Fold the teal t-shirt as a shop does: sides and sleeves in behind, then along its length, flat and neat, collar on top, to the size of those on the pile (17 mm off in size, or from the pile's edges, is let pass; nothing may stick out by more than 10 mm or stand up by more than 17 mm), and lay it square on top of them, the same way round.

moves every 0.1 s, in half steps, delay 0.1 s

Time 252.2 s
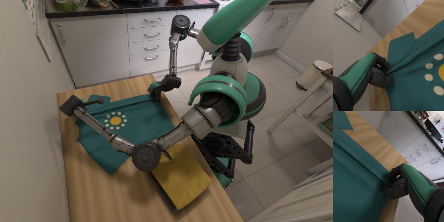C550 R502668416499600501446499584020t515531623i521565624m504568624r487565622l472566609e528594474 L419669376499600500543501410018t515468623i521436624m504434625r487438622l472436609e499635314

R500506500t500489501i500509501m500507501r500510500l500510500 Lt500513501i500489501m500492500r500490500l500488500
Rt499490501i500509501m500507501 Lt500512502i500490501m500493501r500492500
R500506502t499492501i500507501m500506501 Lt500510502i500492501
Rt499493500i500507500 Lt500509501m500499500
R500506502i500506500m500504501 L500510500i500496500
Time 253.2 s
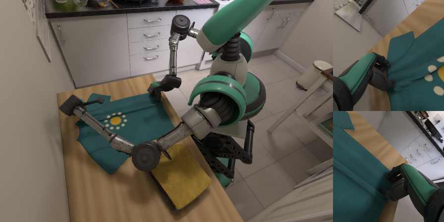C550 R502668416499600501446499584029t516528623i521571625m504573625r487571622l472573609e528594474 L419669376499600500543500410036t515477624i521426625m504426625r487428622l472426609e499635314

R500506500t501509498i500493499m500495500r500495500l501496500 Lt501487497i500509498m500504499r500503500l500502500
Rt499497502i500499500r500494500l500495500 Lt500498500i500504500m500503500r500504500l500504500
Rt499492504i500501501m500498501r500494500l500494500 L500506498t499504503i500500501r500504500l500505500
Rt499492503i500502501 L500508498t499506503i500499501r500503500
Rt499494502r500497500l500497500 Lt499505502m500501501r500503500l501503500
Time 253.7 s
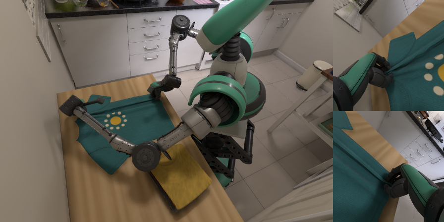C550 R502668416499600501446499584012t516538622i521563624m504566624r487564622l472566609e528594474 L419669376499600500543501410016t516464622i521435624m504431624r487434622l472432609e499635314

R500506500t499496501l500498500 Lr500503500l501503500
Rt499496501i500502501 Lt499505501m500501500l500502500
Ri500503501m500501501
Rt499493501i500505501m500503501r500504500l500504500 Lt499507501i500497501m500499500r500497500l500496500
Rt499490501i500508501m500505501r500508500l500509500 Lt499510502i500495501m500497501r500493500l500492500
Rt500490501i500508501m500505501r500509500l500509500 Lt500510502i500494501m500496501r500492500l500492500
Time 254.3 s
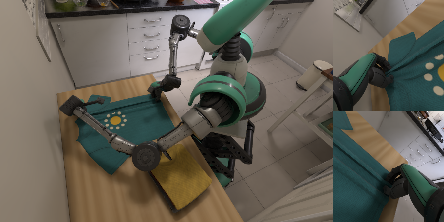C550 R502668416499600501446499584017t515533623i521563624m504566624r487563622l472565609e528594474 L419669376499600500543501410019t515467623i521435624m504432625r487436622l472434609e499635314

Rt500491501i500507501m500505501 Lt500510501i500494501
R498506502t500492501i500506501m500505501 Lt500510501i500495501m500497500
Ri501506501 Lt500510501
Rt499494501i501506501m499504501 L498510500t500508501i500496501
Rt500502500i500501501m500501501r500495500l500495500 Lt500499500i500501500m500501500r500505500l500505500
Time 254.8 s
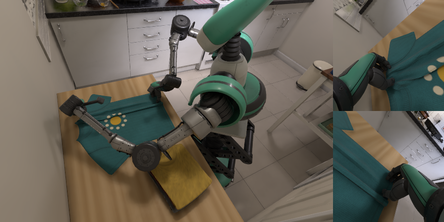C550 R502668416499600501446499584032t515523624i521569625m504570624r487572622l472573609e528594474 L419669376499600500543500410033t515477624i521430625m504428625r487428622l472426609e499635314

Rt500509499i500497500m500499500r500494500 L500510498t501491499i500505499m500503500r500506500l500506500
R500504500t501516497i500493499m500497500 L500508498t501483497i500508498m500505499
R500506500t501516496i500492498m500496499l500498500 Lt502481495i500509498m500505499
Rt501514496i500492498m500495499r500498500l500497500 Lt502482495i500509498m500505499r500502500l500502500
Rt500505499i500496499m500497500r500497500l500496500 L500506500t500492498i500506499r500503500l500503500
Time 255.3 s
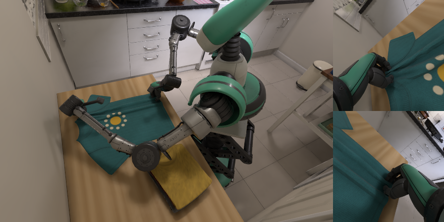C550 R502668416499600501446499584014t516537622i521564624m504568624r487566622l472568609e528594474 L419669376499600500543500410015t516464622i521436624m504432624r487434622l472432609e499635314

Rt499497502i500500501m500499501 Lt499501501i500502500r500503500l500503500
R500504500t499493502r500497500l500497500 L500508498t499505503i500500501r500504500l500504500
Rt499493502m500500501r500497500 Lt499507503i500499501m500500501
R500506500i500502501l500498500 Lt499506502
Rt500497501m500500501r500499500 Lt499505501i500498501
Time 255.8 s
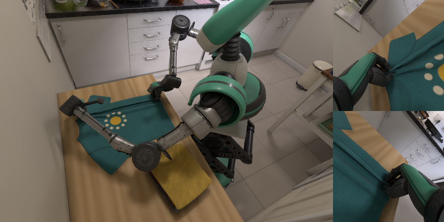C550 R502668416499600501446499584011t516537622i521561624m504565624r487562622l472563609e528594474 L419669376499600500543501410009t516461622i521439624m504435624r487439622l472437609e499635314

Rt500495501i500503501m500501501r500502500l500502500 Lt499507501i500497501r500498500l500498500
Rt500493502i500505501r500505500l501505500 Lt499509502i500495501m500499501r500495500l500495500
Rt499493502m500502501r500506500l501506500 Lt499508502r500494500l500494500
Rt499496501i500503501m500500501r500502500l500502500 Li500497502m500501501r500498500l501498500
Rt499499501i500502501m500501501r500498500l500498500 Li500498501m500501500
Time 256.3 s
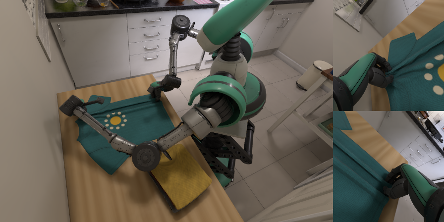C550 R502668416499600501446499584018t516532624i521563624m504565624r487565622l473567609e528594474 L419669376499600500543501410016t515467623i521437625m504435625r487435622l472433609e499635314

R500506500t500504499i500499500r500495500l500495500 Lt500506502l500501500
Rt500508498i500497499m500499500 L500510498i500497501
R500506502t501514496i500494498m500497499r500497500l500497500 Lt501500500i500501500m500501500r500505500l500505500
Rt501516495i500492498m500496499 Lt501494498i500505499m500502499r500507500l500507500
R500504500m500496499 L500508498t501489497i500507498m500504499
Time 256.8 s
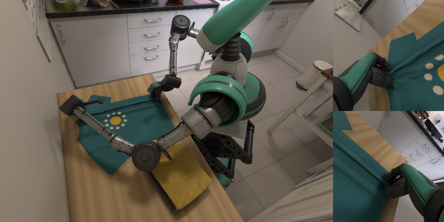C550 R502668416499600501446499584008t516539622i521560624m504563624r487561622l472563609e528594474 L419669376499600500543500410017t515469624i521437625m504436625r487436622l472435609e499635314

Rt500506498r500499500l500499500
R500504500t500502500i500497500m500499501r500498500l500498500 Lt500495499
R500506500t500499501i500499500m500500501 L500506500t500499500i500501500r500501500l500501500
Rt499497501r500498500l500498500 L500508500t500502501i500500501
Rt499496502i500500501r500498500l500498500 Lt500503501r500502500l500501500
Rt499496501i500501501m500501501 Lt500503501l500502500
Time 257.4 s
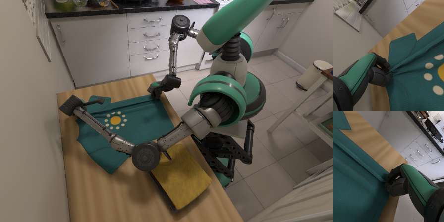C550 R502668416499600501446499584002t516542622i521558624m504560624r487558622l472560609e528594474 L419669376499600500543500410005t516461622i521442624m504440624r487443622l472441609e499635314

Rt500496501 L500510498t499503501i500499500
R500506500t500505498i500497499m500498500r500499500l500499500 Lt500495499i500502499m500502500r500501500
Rt502516494i499491497m500495499 Lt501484494i500508497m500505499
Rt503526487i499486494m500493497 Lt503474488i499514495m500508497
Rt503524488m500494498 Lt503475488i499515494m501508497r500501500
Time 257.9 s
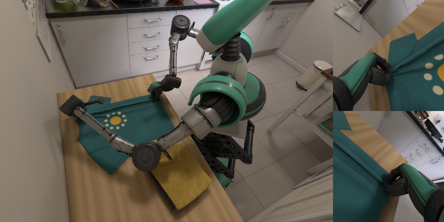C550 R502668416499600501446499584000t516543622i521557624m504558624r487556622l472558609e528594474 L419669376499600500543501410001t516459622i521443624m504442624r487445622l472443609e499635314

Rt503524488i499486495r500499500 L500508498t503476488l500501500
Ri499485494 L498508498t503475487i500516494m501508497r500502500l500502500
Rt504523488i499484494m501493498r500499500l500499500
Rt504524488r500499500l500498500 Lt503475487i499517493
Lt502474487m500509497r500501500l500501500
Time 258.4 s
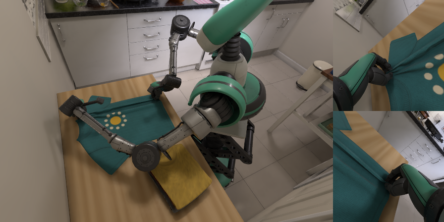C550 R502668416499600501446499584000t515544622i520558624m504557624r487555622l472557609e528594474 L418669376499600500543501410000t517458622i523443625m505442624r487447622l472445609e499635314

R500506500t504524487i500483493m500493497r500499500 Li497517493
Lr500501500l500501500
R500502500t504524487 L500504498t503473486i498518493m500509496
R502494500498502498500 L499496496498500498500r500501500
R502486500 L497488495l501501500
R500478498498500498500 L499480496
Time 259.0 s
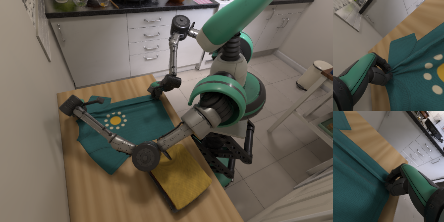C550 R502667416500600501446499584000t515545621i520558625m504557624r488554622l472556609e528594474 L419669376500600500543500410000t516458622i520443625m504444625r487448622l472446609e499635314

R502474498 L502474498r500501500
R502474498 L502472498i500519492
R500472500 L500472498
R498470502e504478499 L500472498m501509496
R498468502e507458495 L500468500500498498500t502474487i493517493l500501500
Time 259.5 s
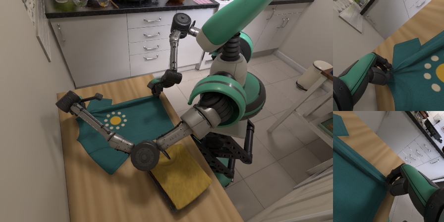C550 R502661415501600500446501584000t515545621i520558625m504557624r488554622l472556609e528591475 L419662375500600500543500410000t518456622i527444625m504445624r487449622l473447609e498633313

R500466502500498500500e510456500 L500464498
R499464504e510470508 L503462497500498500500r500501500
R499462506500496500500e513466507 L503460497500496502500i494519492m501509497l500501500
R498462508500496500500e516458503 L503462497498496500500i494520491m501509496
R496458507500496500500e517456506 L501458494500496500500t504475487r500501500l500501500e496490501
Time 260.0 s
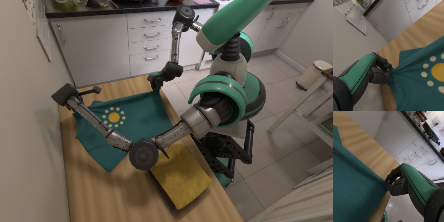C550 R502652416501600500445501583000t515545621i520558625m504557624r488554622l472556609e531582476 L419653375500600500545500411000t516454622i524443626m504445625r487450622l473448609e496630313

R496456507500496500500 L503456495500496500500i499522491e495484497
R496458507500494500500 L505460495500496500500m501509496
R496458509500494500500 L503458495500494500500
R495458511500496500500e518474510 L503458495500494500500
R495460511500496500500e524460503 L503458497500494500500t503474486
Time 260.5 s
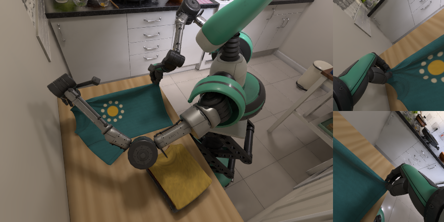C550 R501640418501600500441501581000t515545621i520558625m504557624r488554622l472556609e535574479 L420642373500600500549499413000t516455622i516440627m503446625r487451622l473449609e495626312

R493460511500494500500e525462508 L505458497500494500500
R493458515500494500500e522476513 L505458497500494500500
R492458519500492500500e521484517 L504460499500494500500
R491460523500492500500 L503460503500492500500
R490458525500492500500 L505458505500492500500
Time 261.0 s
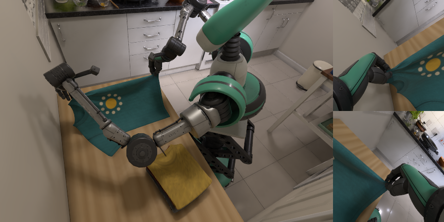C550 R499629422501600500437501578000t515545621i520558625m504557624r488554622l472556609e542566482 L420631372500600500554500416000t516455622i516440627m503446625r487451622l473449609e494622313

R488458528500492500500 L505456505500492500500
R487458530500490502500 L505456503500490500500
R487458530500490502500 L505458505500490500500
R487458532502490500500 L506458508500490500500
R488466526502492500500 L505466505500492500500
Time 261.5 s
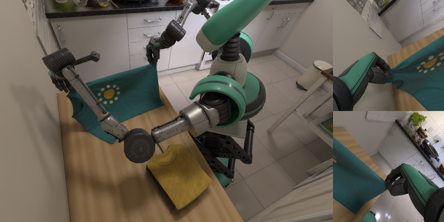C550 R495618429501600499431501572000t515545621i520558625m504557624r488554622l472556609e548564490 L422619374500600500560500420000t516455622i516440627m503446625r487451622l473449609e491618315

hold
R500496502 L500496500
hold
hold
R500498500
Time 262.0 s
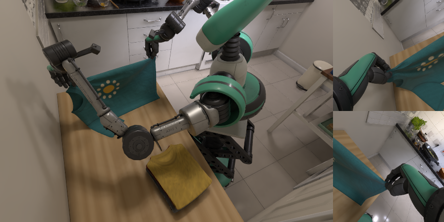C550 R494614433501600500428500570000t515545621i520558625m504557624r488554622l472556609e550564492 L422615374500600500563499422000t516455622i516440627m503446625r487451622l473449609e490616316

hold
hold
hold
hold
hold
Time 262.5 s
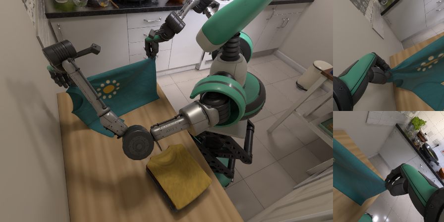C550 R494614433501600500428500570000t515545621i520558625m504557624r488554622l472556609e550564492 L422615374500600500563499422000t516455622i516440627m503446625r487451622l473449609e490616316

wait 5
R502494500 L502492500
R502480498e493508505 L502478498e502486509
R502462498500500502500e487510505 L504460499e505468513
R504448499e489502504 L504444499500500502500e509454514
R506444499e492498500 L504442499e506450518
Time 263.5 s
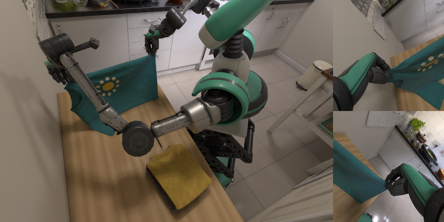C550 R494608433500600500428500570000t515545621i520558625m504557624r488554622l472556609e549565493 L422609374500600500563500422000t516455622i516440627m503446625r487451622l473449609e491613317

R502448500e495492497 L500448500e507452516
R498458502e499488496 L498460500e508456512
R498466502e499488496 L498466500e510460508
R498464500e499488496 L500464500e510458508
R500460500e499490494 L500460500e510456510
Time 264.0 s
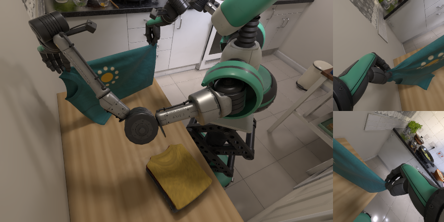C550 R494595433500600500428500570000t515545621i520558625m504557624r488554622l472556609e548562492 L422596374500600500563500422000t516455622i516440627m503446625r487451622l473449609e493600321

R500462502e497496493 L500464500e510456512
R498474502e501490494 L498474502e510462510
R498490502 L498492502500500498500e506480510
hold
hold
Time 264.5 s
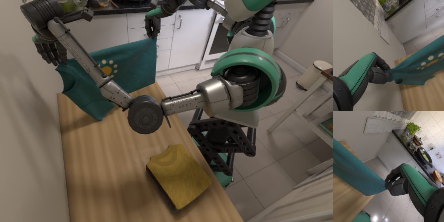C550 R494589433500600500428500569000t515545621i520558625m504557624r488554622l472556609e548559491 L422590374501600500563499422000t516455622i516440627m503446625r487451622l473449609e495590324

L498496502
R500496500500500500500
hold
hold
R500496502
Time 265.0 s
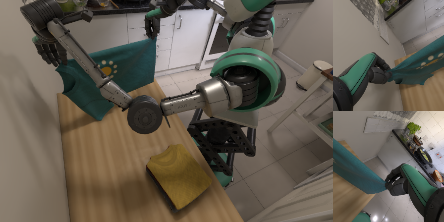C550 R494589433501600500428500569000t515545621i520558625m504557624r488554622l472556609e548560491 L422590374501600500563499422000t516455622i516440627m503446625r487451622l473449609e495590324

R495494511500496500500e509488506 L502492498500496502500
R489488520502492502500e521474517 L506484499502490502500
R488484524502488502500e526468522 L508480502502490502500
R488484526502488502500e527472518 L508484502502490502500
R486482528502490502500e529466517 L508482502502490502500i503524490
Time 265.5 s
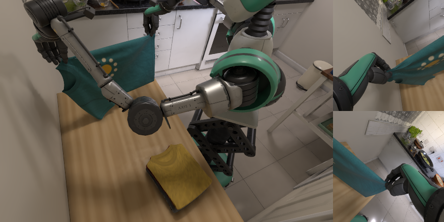C550 R491586437500600501424499565000t515545621i520558625m504557624r488554622l472556609e552556494 L423587375499600500567501426000t516455622i516440627m503446625r487451622l473449609e495591323

R486488526500490502500e529472517 L508488502502490500500
R486486526500490502500e522484513 L508484502502490502500l500501500
R486488528502490502500 L508488502502490502500t501475486r500501500
R486486528501490504500 L507486504502490502500
R486490528502490502500 L509488504502490502500
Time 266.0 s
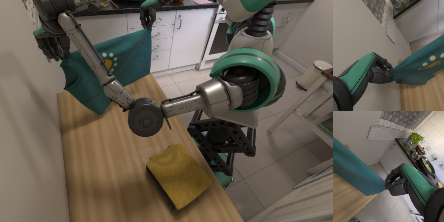C550 R488583444498600502419497558000t515545621i520558625m504557624r488554622l472556609e558551498 L425584375497600502573503432000t519454622i525441627m504447625r487451622l473450609e496591322

R484490525502490502500 L511488505502490502500
R484490527502490502500 L509490504502490502500
R484490527501490504500 L509492506502490500500
R484492527501490504500 L510494508502490500500
R486492528503490505500 L512494509502490502500
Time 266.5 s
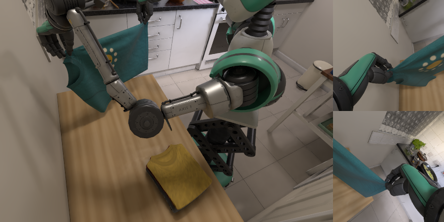C550 R483581452495600502413495549000t515546621i520558625m504557624r488554622l472556609e562552502 L427582377495600503580506440000t519454622i525441627m504447625r487452622l473450609e496592322

R486492528503490505500 L512492509503490505500
R484492527502492502500 L512492509503488503500
R484494527502492502500 L512492509502488502500
R484494527501492504500 L514494511502490502500
R486494528501492504500 L514494511501490504500
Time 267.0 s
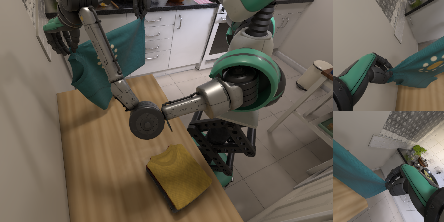C550 R478579459492600504409491542000t515546621i520558625m504557624r488554622l472556609e565554505 L430580379492600504585509449000t519454622i525441627m504447625r487452622l473450609e497593321

R485494529501492504500 L514494511501490504500
R483494529503490505500 L514494511503490503500
R484494527503490505500 L515496514503490503500
R484494527501492506500 L515496514501490504500
R486496528501492506500 L515496514501490504500
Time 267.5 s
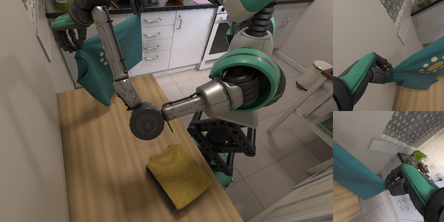C550 R474578467488599505407487534000t515546621i520558625m504557624r488554622l472556609e568557507 L434579383488599506590513457000t518454622i525441627m504447625r487452622l473450609e497594322

R485498529501492504500 L515496516501490504500
R485498529501492504500 L517496516503488505500
R486498526501494504500 L515498514503490505500
R490498516501496504500 L510500508502494502500
hold
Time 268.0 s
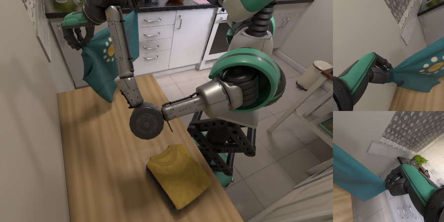C550 R470578474484599505405483527000t515546621i520559625m504557624r488554622l472556609e571559510 L437579386483598506592518466000t518454622i525441627m504447625r487452622l473450609e497596323

hold
L500498500
hold
hold
hold
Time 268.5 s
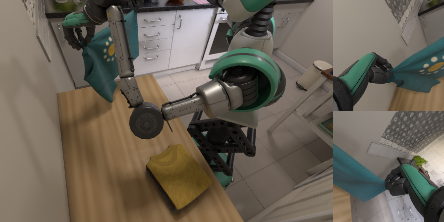C550 R469578474483598505405483527000t515546621i520559625m504557624r488554622l472556609e571559510 L438579387483598506593518467000t518454622i525441627m504447625r487452622l473450609e497596323

hold
hold
hold
B500499502
B500496508
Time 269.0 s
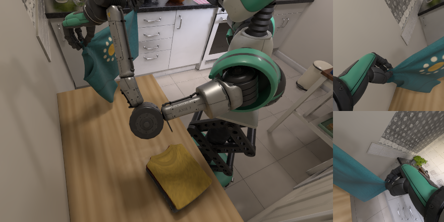C550 R469578474483598505405483527000t515546621i520559625m504557624r488554622l472556609e571559510 L438579387483598506593518467000t518454622i525441627m504447625r487452622l473450609e497596323

B501491518
B501485528
B502480537
B503476546
Lm501508496 B504472555
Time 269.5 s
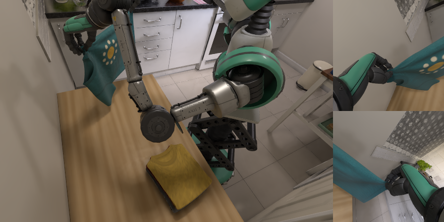C550 R464578469483598503403483518000t515546621i520558625m504557624r488554622l472556609e563559513 L441578378483598504595518476000t518454622i525441627m504447625r487452622l473450609e504596321

B504468562
B504465568
B505463573
B505461577
B506459580
